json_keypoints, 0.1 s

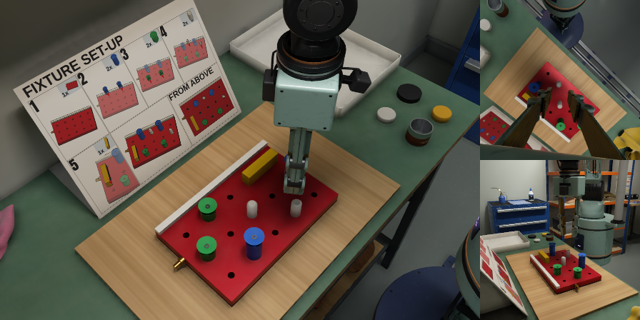R 414 342 177, 0 1 -100, -57 82 1, 44. Camera 129 766 823, 45 -45 -77, -72 -69 -1
{"arm": {"points": [414.4, 341.5, 297.3, 432.1, 316.2, 177.0, 395.9, 368.6, 177.5]}}

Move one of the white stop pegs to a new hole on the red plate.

{"arm": {"points": [410.5, 333.5, 267.3, 429.3, 314.8, 147.2, 392.7, 353.8, 147.3]}}
